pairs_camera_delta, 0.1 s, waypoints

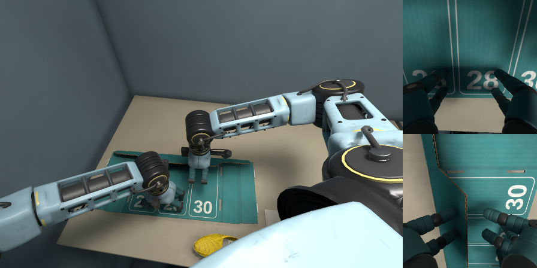R -5 120 651, 0 61 79, -8 79 -61, 36, tips 19 -26 110, 19 26 110, -19 26 110, -19 -27 111. L -115 220 624, 0 61 79, 100 7 -5, 78, tips 18 47 131, 19 -47 131, -19 -48 131, -19 47 131. Base. Head -34 52. Camera 644, 0 -61 -79

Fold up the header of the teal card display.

R: position x=-19 y=+2 z=+0 rotation rx=-0.2 ry=+0.1 rz=+0.1 grip=-1 thumb thumb_x=+0 thumb_y=+1 thumb_z=+0 index index_x=+0 index_y=+0 index_z=+0 middle middle_x=+0 middle_y=+1 middle_z=+0 ring ring_x=+0 ring_y=+0 ring_z=-1 | L: position x=-17 y=+11 z=+6 rotation rx=+0.0 ry=-0.1 rz=+0.0 grip=+7 thumb thumb_x=+0 thumb_y=+1 thumb_z=+0 index index_x=+0 index_y=-7 index_z=+0 middle middle_x=+0 middle_y=+2 middle_z=+0 ring ring_x=+0 ring_y=+6 ring_z=+0 | base forward=-3 left=-5 turn_left=-1.2 | head pan=+0.6 tilt=+0.0
